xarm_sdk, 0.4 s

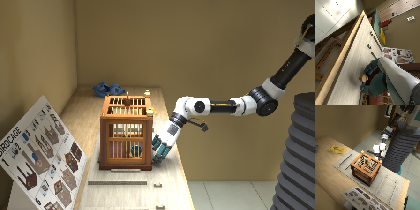R 536 -347 42, 36 -29 -88, 62 78 0, 37, tips 15 21 124, 24 73 126, 7 73 125, -10 40 66, -21 39 60. Base. Camera 981 560 621, -40 -85 -34, -91 41 5
arm.set_servo_cartesian([535.8, -347.1, 42.0, -179.9, 27.8, 141.6])
arm.set_gripper_position(329)
arm.move_thumb(15.0, 20.8, 124.3)
arm.move_index(23.6, 72.9, 125.5)
arm.move_middle(6.7, 73.0, 125.0)
arm.move_ring(-9.9, 40.0, 65.7)
arm.move_little(-21.0, 39.2, 59.6)
base.move(0.0, 0.0, 0.0)

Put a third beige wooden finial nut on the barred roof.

arm.set_servo_cartesian([536.0, -347.0, 30.4, -179.9, 28.4, 141.6])
arm.move_thumb(14.9, 20.9, 124.3)
arm.move_index(23.6, 72.8, 125.5)
arm.move_ring(-9.9, 40.0, 65.9)
arm.move_little(-21.6, 39.2, 59.8)
base.move(-0.1, -0.1, 0.0)
